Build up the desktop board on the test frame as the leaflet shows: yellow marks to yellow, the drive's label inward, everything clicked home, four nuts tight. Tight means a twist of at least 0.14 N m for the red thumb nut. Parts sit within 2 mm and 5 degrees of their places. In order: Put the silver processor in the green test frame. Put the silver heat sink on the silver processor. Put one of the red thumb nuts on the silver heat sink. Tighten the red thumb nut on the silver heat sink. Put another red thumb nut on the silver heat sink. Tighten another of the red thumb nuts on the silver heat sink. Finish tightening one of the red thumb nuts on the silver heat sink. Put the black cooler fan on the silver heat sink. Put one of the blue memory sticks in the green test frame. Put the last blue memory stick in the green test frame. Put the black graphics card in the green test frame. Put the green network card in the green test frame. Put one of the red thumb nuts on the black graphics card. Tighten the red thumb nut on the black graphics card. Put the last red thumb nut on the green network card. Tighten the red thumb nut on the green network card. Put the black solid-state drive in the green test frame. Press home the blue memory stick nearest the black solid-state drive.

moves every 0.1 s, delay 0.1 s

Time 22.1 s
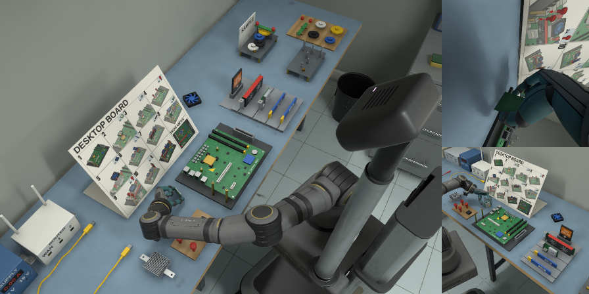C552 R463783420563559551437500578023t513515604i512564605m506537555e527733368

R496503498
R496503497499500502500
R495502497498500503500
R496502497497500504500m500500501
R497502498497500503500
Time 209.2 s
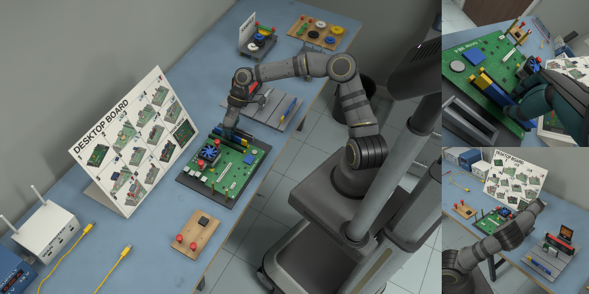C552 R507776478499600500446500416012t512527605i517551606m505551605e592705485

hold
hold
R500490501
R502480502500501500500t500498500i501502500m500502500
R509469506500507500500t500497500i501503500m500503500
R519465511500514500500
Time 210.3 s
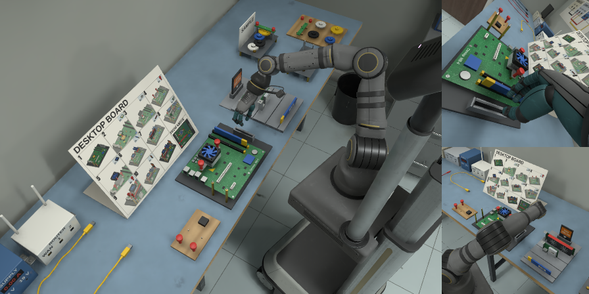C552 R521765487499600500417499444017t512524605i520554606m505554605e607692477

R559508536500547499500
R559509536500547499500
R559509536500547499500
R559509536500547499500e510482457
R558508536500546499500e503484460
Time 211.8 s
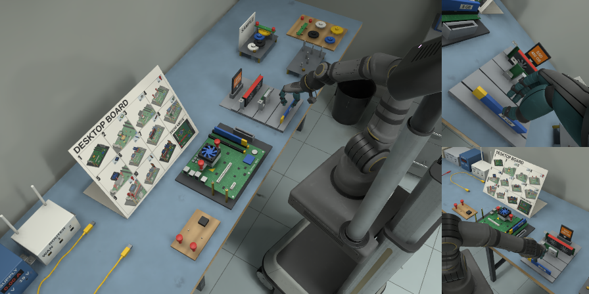C552 R562771511500600500414500552017t512524605i520554606m505554605e621678448

R500520501
R500522501t501504500i500495500m500497500
R500519500t501506500i500493500m500495500
R500515500500501500500i500493499m500495500
R500509500t500506500i500492499m500494500
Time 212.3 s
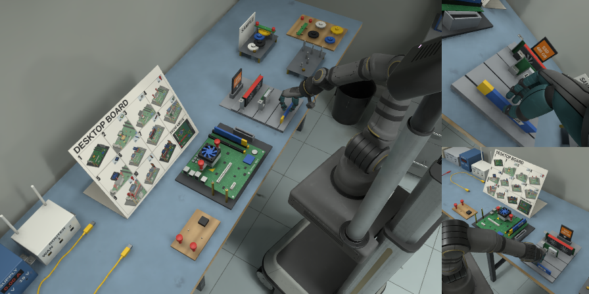C552 R562778511500600500414500552010t513528605i520549606m505551606e623680453

Rt500505500i500493500m500494500
Rt500500499i499499500m500494500
Rt500503499i499497499m500499499
Rt501509497i498495498m500498498
Rt501515495i498493497m500496497
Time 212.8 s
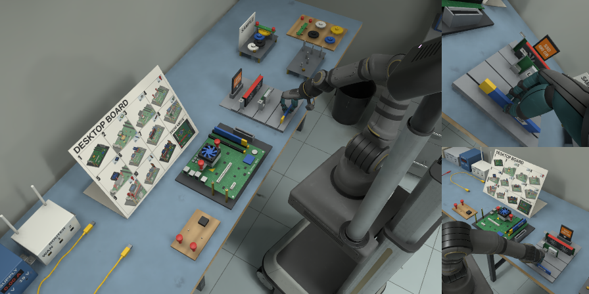C552 R562779511500600500415500552004t513529605i520546606m505546606e623681455

Rt501517494i498492497m500494497
Rt501515495
R500499501m499494497
R499490501i498491497
R498479500500499500500
R493466496500494500500
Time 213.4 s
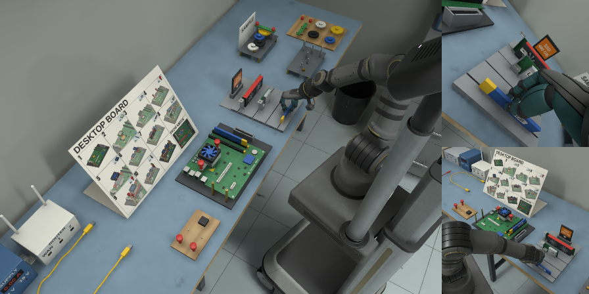C552 R562779511500600500415500552002t513531605i520546606m506546605e623681455

R485459489500488500500
R473460480500478500500
R461464471500469500500e496497494
R452470465500461500500e496501507
R447474462500458501500e494503518
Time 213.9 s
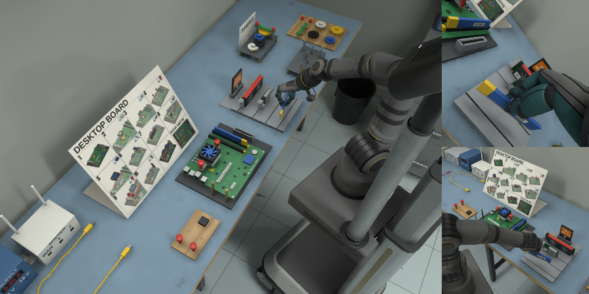C552 R555765507500600501407500536002t512531605i521545606m505547605e621678447

R445482460500455501500
R444490459500454501500
R443498458500454501500
R442502457500454501500
R442504457500454500500
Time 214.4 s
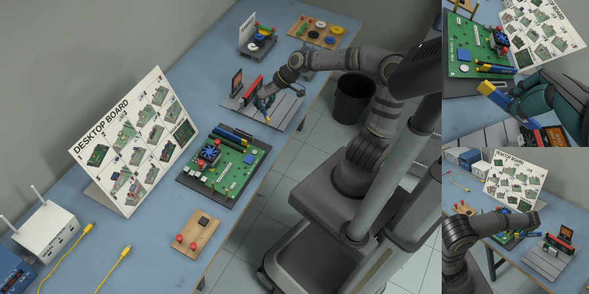C552 R534758492499600501402499478002t512531605i520545606m505547605e618680458

R442507458500454500500
R445515460501456500500
R450524463501461500500e443538534
R462533471501470501500t503515495e451534524
R475535480501480501500
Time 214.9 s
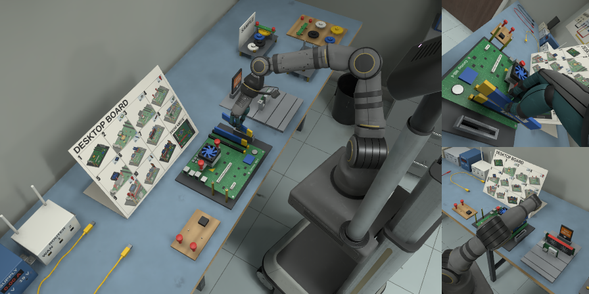C552 R513762476499600500432499427002t512531605i520545606m505547605e601693477

R487527489500489501500
R494516495
R498506498500498500500
hold
R500500500
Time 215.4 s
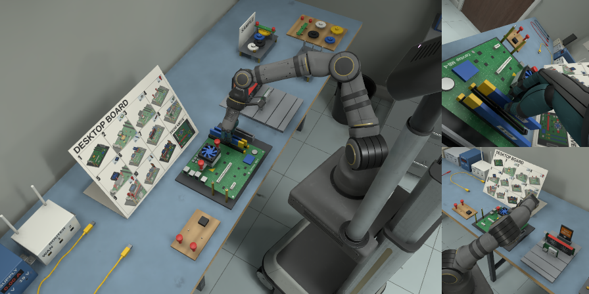C552 R506772471498600500446499416002t512531605i521545606m505547605e591700481

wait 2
R500500500499501500500
R500501501499503499500
R500502501498504498500
R500502501498504498500
R500503500
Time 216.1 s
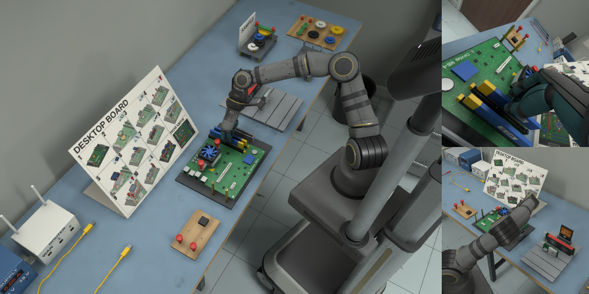C552 R506772471499600500444499417002t512531605i521545606m505547605e591701481

R500504500
R501505500
R501505501
hold
R500502501
